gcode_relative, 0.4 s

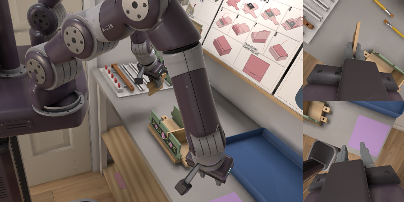R 406 -428 183, 40 30 -87, 60 -80 0, 34. L 452 114 149, 42 28 -86, 55 -84 -1, 10. Base. Camera 54 -876 734, 30 79 -53, 95 -32 7

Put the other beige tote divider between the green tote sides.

T2 G91 G1 X5.8 Y-106.4 Z1.1 A0.3 B-0.2 C-16.9 S0.0
